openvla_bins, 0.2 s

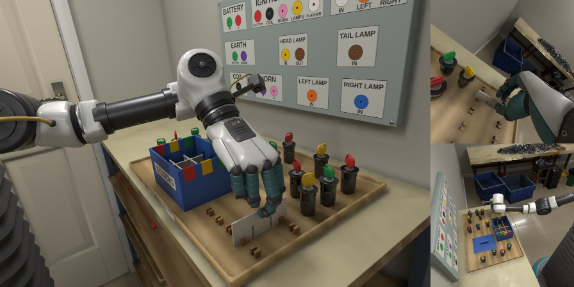R 70 93 411, 14 94 31, 52 20 -83, 11, tips 15 34 124, 23 60 125, 7 60 125, -10 41 66, -21 39 59. Base. Camera 1163, -11 -93 -35

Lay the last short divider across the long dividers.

128 132 129 128 128 128 7 128 128 128 128 128 128 128 127 128 128 128 128 128 128 128 128 128 128
